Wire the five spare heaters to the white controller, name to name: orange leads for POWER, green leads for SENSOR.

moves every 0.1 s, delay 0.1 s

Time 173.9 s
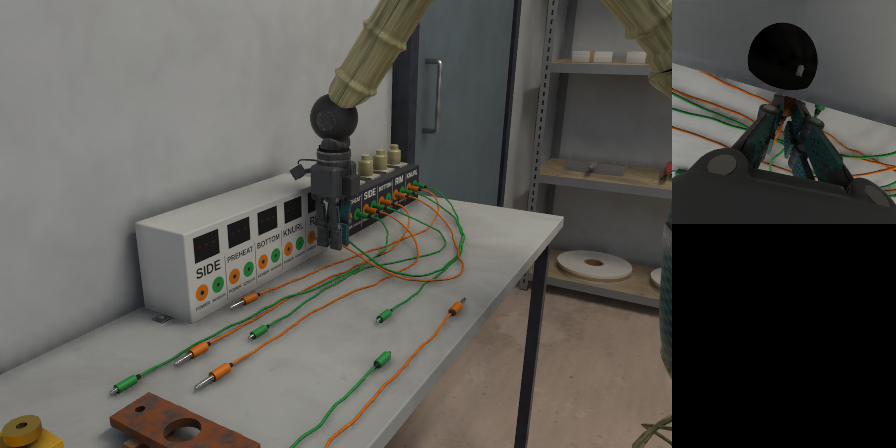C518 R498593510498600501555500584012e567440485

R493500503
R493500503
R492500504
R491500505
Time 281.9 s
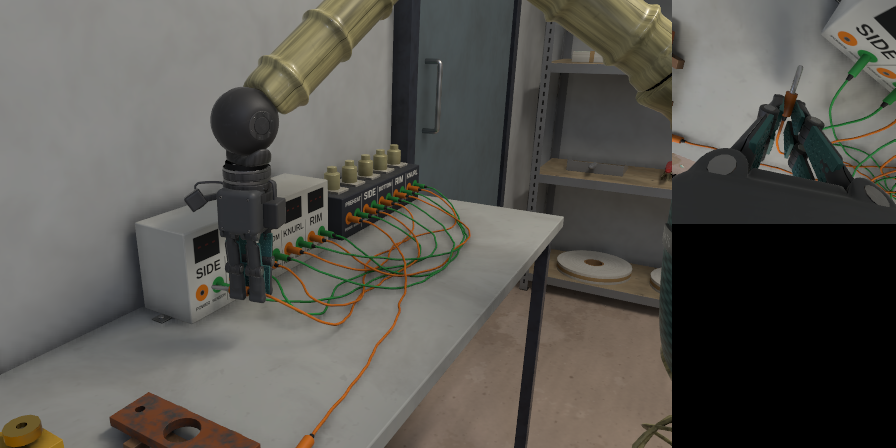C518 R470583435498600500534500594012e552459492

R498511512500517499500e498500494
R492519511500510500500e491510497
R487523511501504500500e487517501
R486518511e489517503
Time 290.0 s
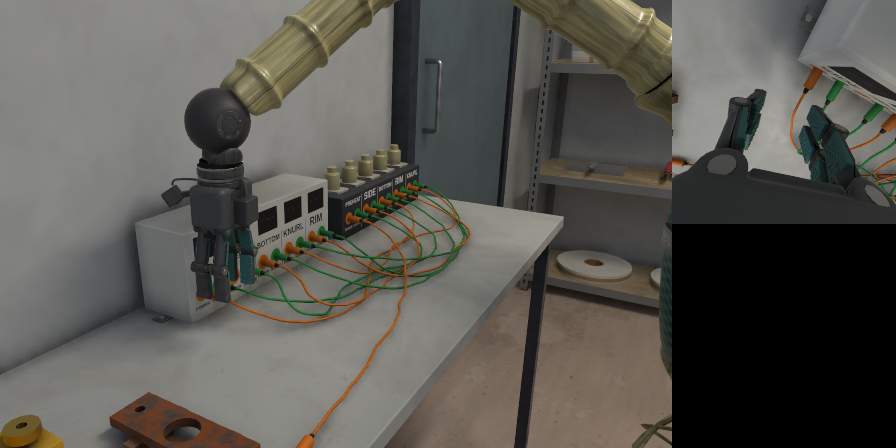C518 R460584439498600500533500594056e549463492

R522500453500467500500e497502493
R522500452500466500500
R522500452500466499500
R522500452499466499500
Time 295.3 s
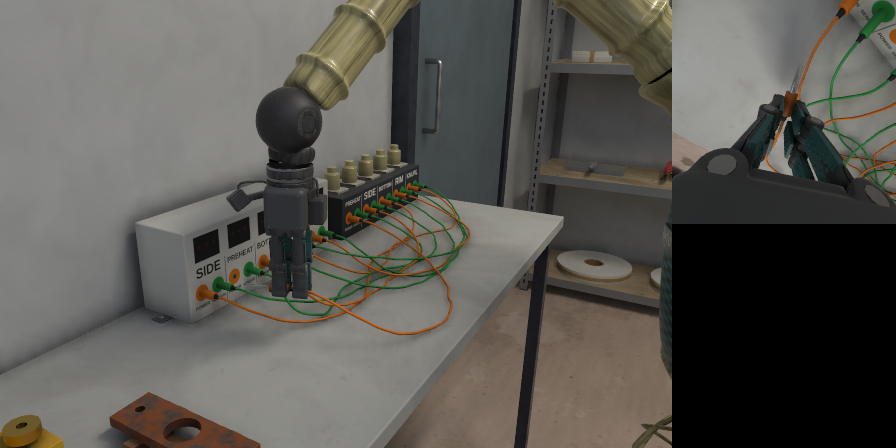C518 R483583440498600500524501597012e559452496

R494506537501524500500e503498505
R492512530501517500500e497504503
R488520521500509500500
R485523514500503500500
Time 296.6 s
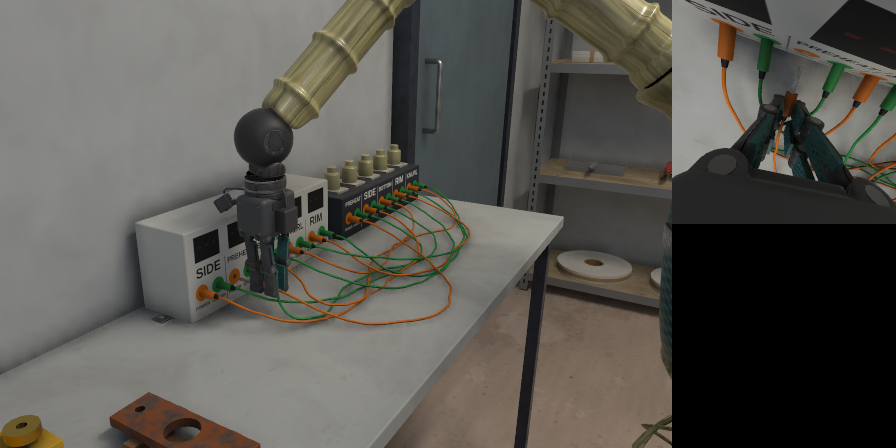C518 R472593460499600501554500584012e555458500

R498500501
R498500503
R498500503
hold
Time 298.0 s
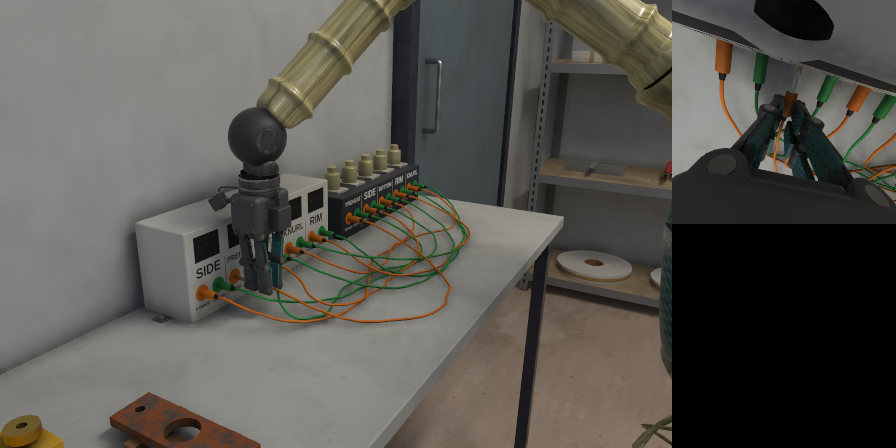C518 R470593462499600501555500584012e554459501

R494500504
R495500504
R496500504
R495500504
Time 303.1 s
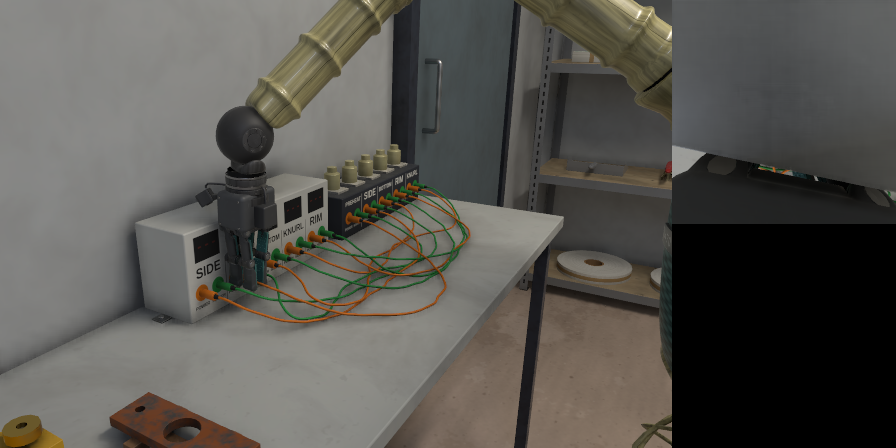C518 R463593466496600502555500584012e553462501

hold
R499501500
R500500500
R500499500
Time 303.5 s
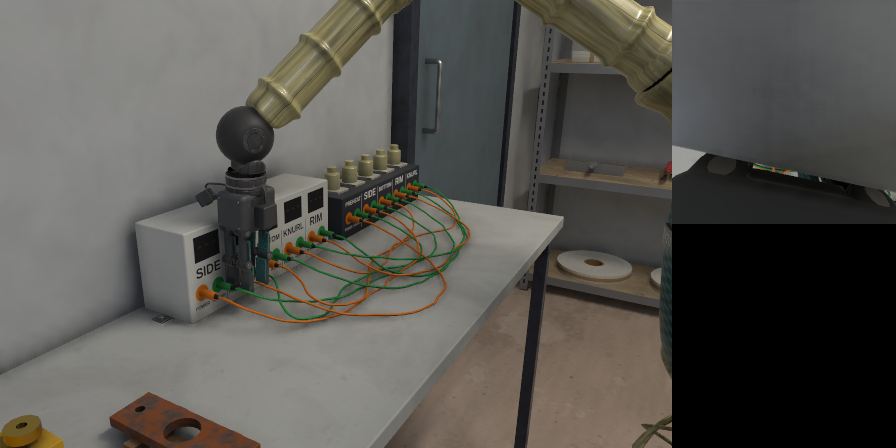C518 R463593466496600502555500584024e553462501

R501496499
R502492498
R503485498
R506472497
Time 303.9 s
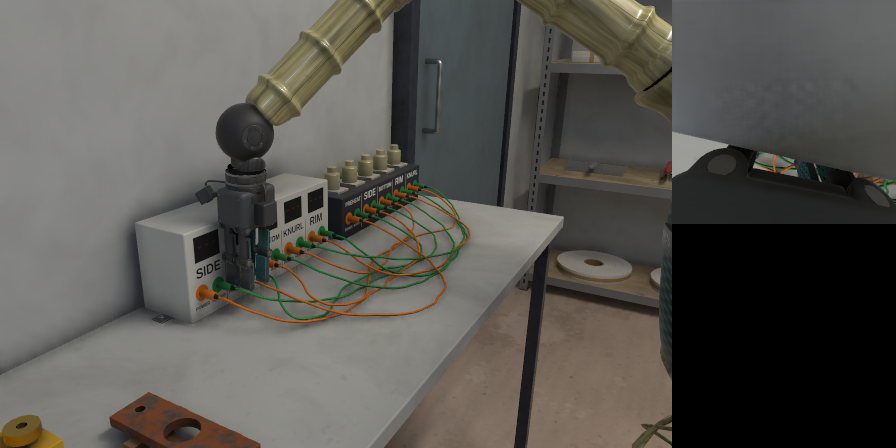C518 R463591466496600502555500584024e554460501

R511460495e520477504
R524459494
R535466494
R546474494
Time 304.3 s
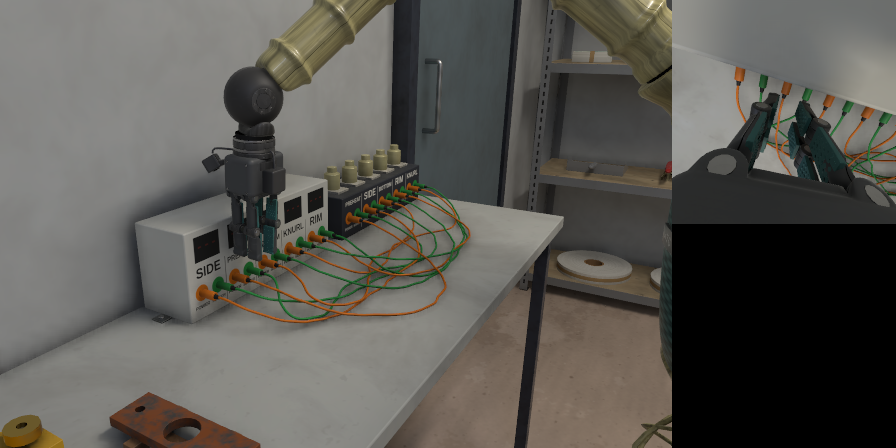C518 R469576464496600502554501584024e562451502

R554480493499500499540e537468505
R557482493499500499540e539470506
R557482493500500499540e540472505
R557483493500500499540e541473503
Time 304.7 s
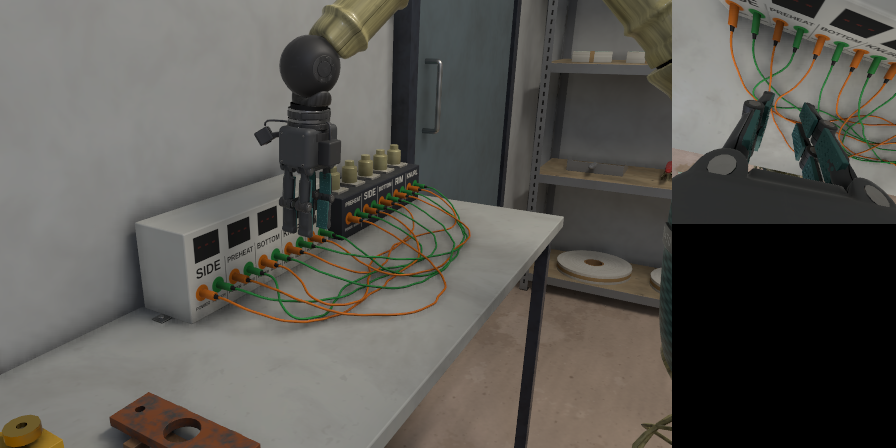C518 R491567462496600502554501584048e579436504

R558483493500500499540e543474503
R558483493500500499533e544477503
R558482493e546479503
R557482493e547481504
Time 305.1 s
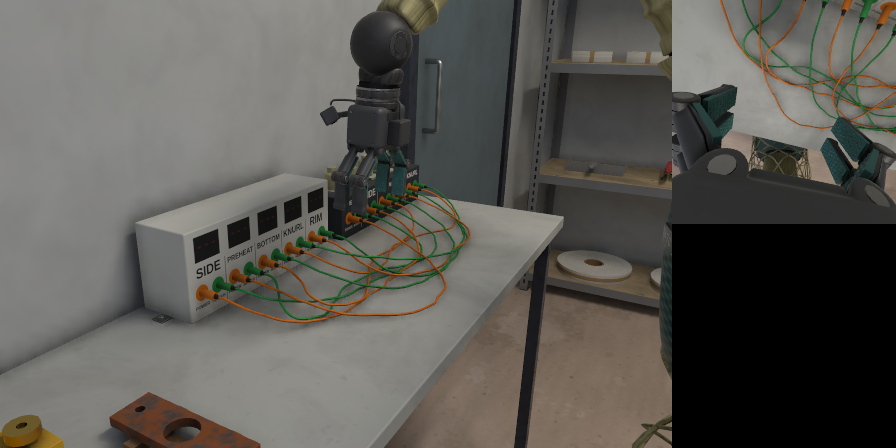C518 R516559460495600502554501584112e598424506

R557483493e548483504
R557483493e550485505
R554484493e546491513
R534490495e527498515
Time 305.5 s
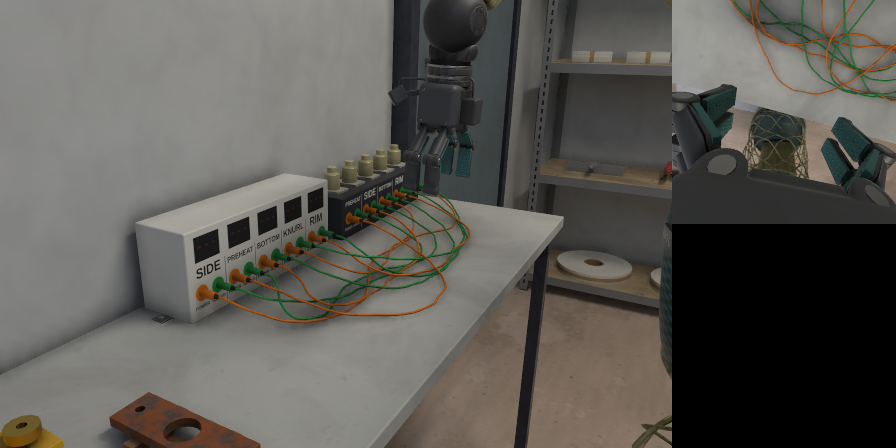C518 R541552458495600502554501584112e620416507

R511497499e507501509
Re498502503
hold
hold
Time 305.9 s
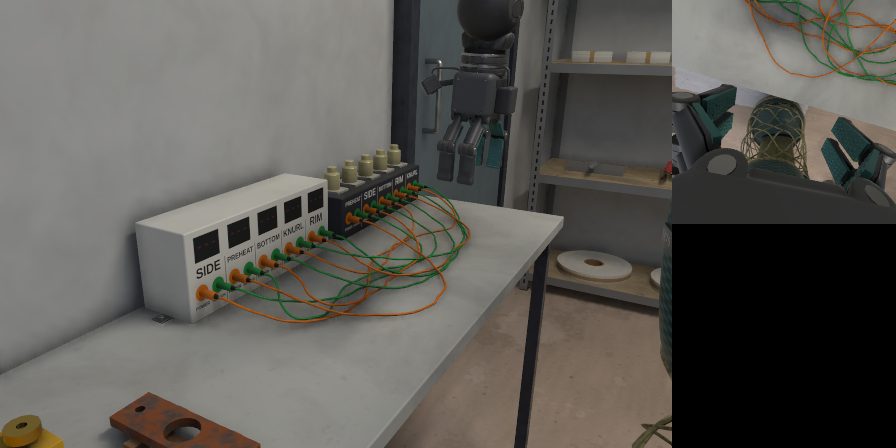C518 R550549457496600502554500584112e627415511

hold
hold
hold
hold
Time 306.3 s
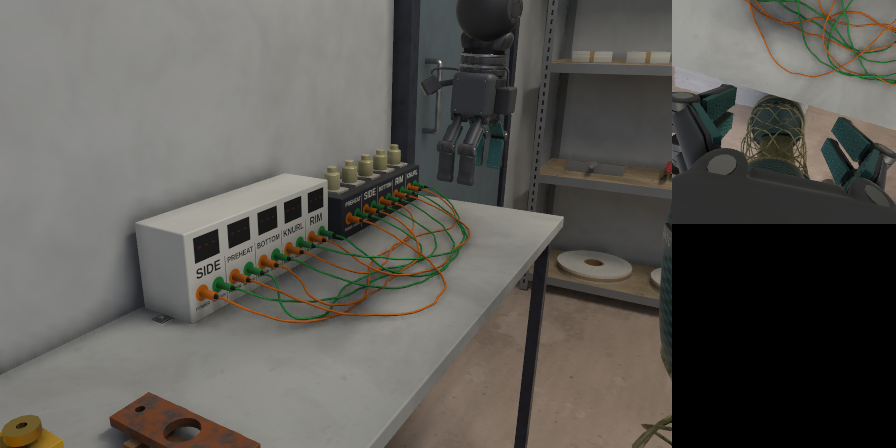C518 R550549457496600502554500584112e627416511

hold
hold
hold
hold
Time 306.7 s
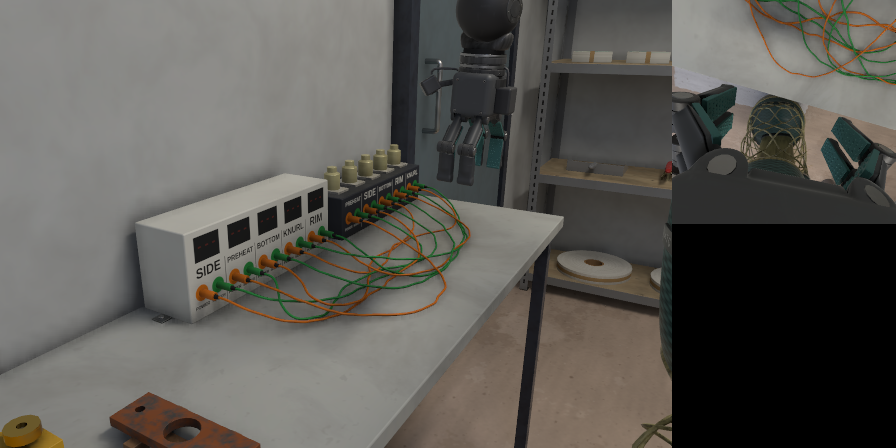C518 R550549457496600502554500584112e627416511

hold
hold
hold
hold
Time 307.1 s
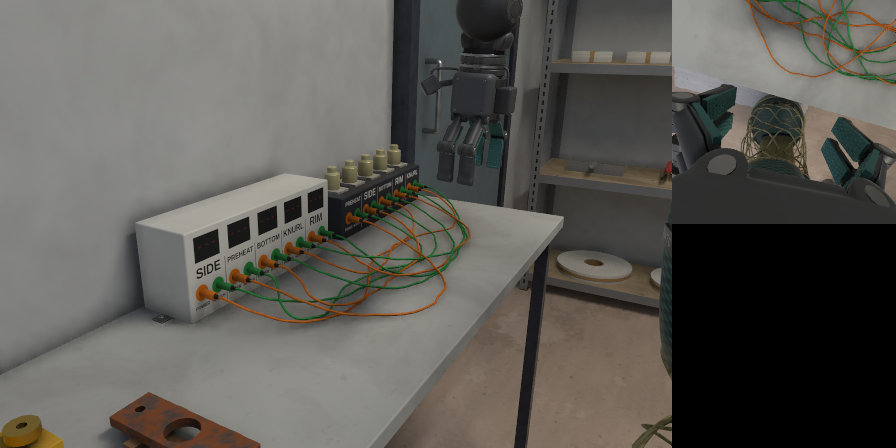C518 R550549457496600502554500584112e627416511

done
